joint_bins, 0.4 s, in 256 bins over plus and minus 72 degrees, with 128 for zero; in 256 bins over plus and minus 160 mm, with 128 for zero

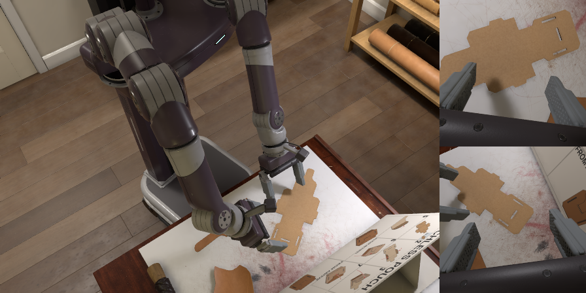R joints 18 58 22 69 61 44 47, 560 -212 898, 26 56 -79, 90 -43 -1, 94. L joints -32 40 77 31 125 -6 75, 497 -68 822, 44 -19 -88, -20 -97 10, 94. Torso joints 792. Base. Camera 832 -577 1880, -44 38 -81, 73 68 -8

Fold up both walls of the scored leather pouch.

128 128 128 128 128 128 128 255 135 119 145 121 113 147 116 99 128 128 128 128
